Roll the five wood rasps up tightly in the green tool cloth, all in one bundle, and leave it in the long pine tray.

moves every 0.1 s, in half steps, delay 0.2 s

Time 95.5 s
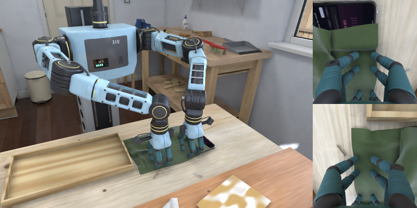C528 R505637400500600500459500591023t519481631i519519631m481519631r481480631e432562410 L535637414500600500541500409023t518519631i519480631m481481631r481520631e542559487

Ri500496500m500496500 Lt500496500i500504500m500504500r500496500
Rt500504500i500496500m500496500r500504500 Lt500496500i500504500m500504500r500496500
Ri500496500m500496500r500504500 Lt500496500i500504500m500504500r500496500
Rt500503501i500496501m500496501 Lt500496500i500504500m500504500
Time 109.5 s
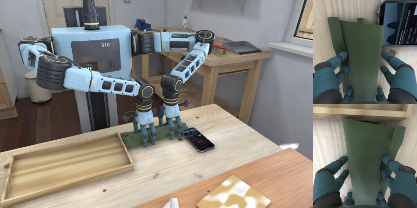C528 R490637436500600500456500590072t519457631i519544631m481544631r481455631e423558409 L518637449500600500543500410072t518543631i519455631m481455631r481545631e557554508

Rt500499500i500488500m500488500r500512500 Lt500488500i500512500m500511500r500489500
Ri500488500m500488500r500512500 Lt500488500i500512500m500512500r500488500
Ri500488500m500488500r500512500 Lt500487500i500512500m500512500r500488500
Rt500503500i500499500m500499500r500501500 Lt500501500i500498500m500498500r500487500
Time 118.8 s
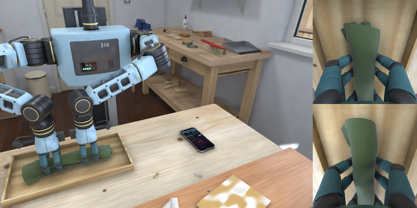C528 R415634390500600500461500592028t519478631i519522631m481523631r481478631e344554405 L442634402500600500539500408028t518522631i519478631m481478631r481522631e502555444

Rt500494500i500506500m500506500r500494500 Lt500506500i500495500m500494500r500506500
Rt500489500i500511500m500510500r500489500 Lt500511500i500489500m500489500r500511500
Rm500510500
hold
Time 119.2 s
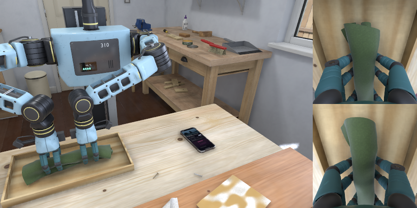C528 R415634390500600500461500592030t519477631i519523631m481523631r481477631e344554405 L443634402500600500539500408030t518523631i519477632m481477631r481523631e502555445

hold
Lt500501500
hold
hold
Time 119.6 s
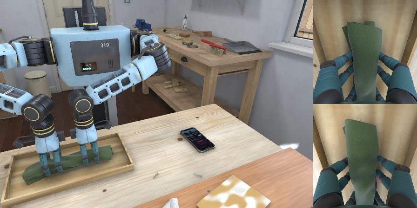C528 R415634390500600500461500592049t519467631i519532631m481532631r481467631e344554405 L443634402500600500539500408049t518532631i519467631m481468631r481533631e502555445

hold
R499498508t500490500i500510500m500510500r500490500 L499498508t500510500i500491500m500490500r500509500
R496496515t500488500i500512500m500512500r500485500 L498498514t500512500i500488500m500488500r500512500
R496492515m500511500r500487500 L496492517m500489500
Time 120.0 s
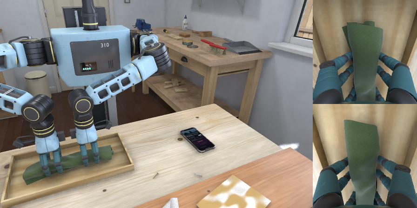C528 R415634390500600500461500592050t519467631i519533631m481533631r481467631e344554405 L443634402500600500539500408050t518533631i519467631m481467631r481533631e502555445

R495486513r500494500 L496486515
R499476508r500499500 L497476508
R499466506r500501500 L499466506t500501500
R500452504 L500452504
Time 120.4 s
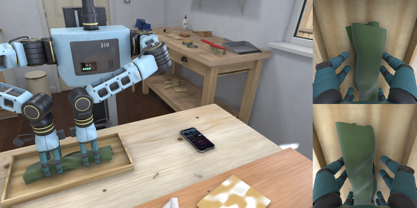C528 R414633392500600500461500592072t519456631i519544631m481544631r481454631e343554406 L442633404500600500539500408072t518544631i519456632m481456631r481544631e503554445

R500438504 L502438502
R502420502 L502420502
R500404502 L500404502
R500388502e495466509 L500388502
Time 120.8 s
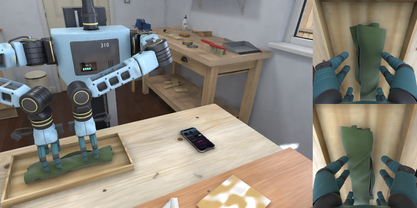C528 R414627393500600500461500592073t519455631i519544631m481545631r481454631e342552407 L442627404500600500539500408074t518545631i519455631m481455631r481545631e504551445

R500378502e497462508 L500378502
R500370502e499458508 L500372502
R502374502 L500376504
R502406504 L500408504
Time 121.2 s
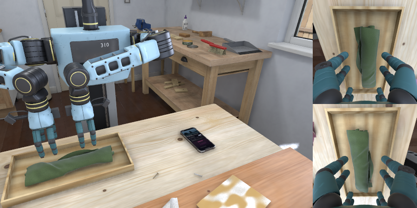C528 R414611392500600500461500592073t519455631i519545631m481545631r481455631e340548409 L442611404500600500539500408074t518545631i519455631m481455631r481545631e505543446

R500446504 L500446504
hold
hold
hold
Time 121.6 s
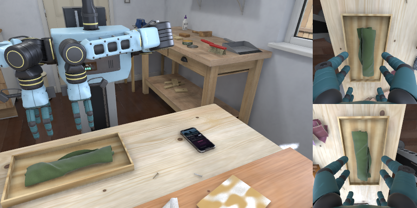C528 R414595393500600500461500592073t519455631i519545631m481545631r481455631e340543410 L442595404500600500539500408074t518545631i519455631m481455631r481545631e505536448

hold
hold
hold
hold
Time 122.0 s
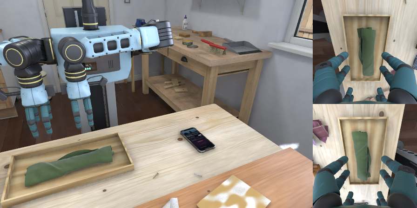C528 R414594392500600500461500592073t519455631i519545631m481545631r481455631e340543410 L442594404500600500539500408074t518545631i519455631m481455631r481545631e505536448

hold
hold
hold
hold
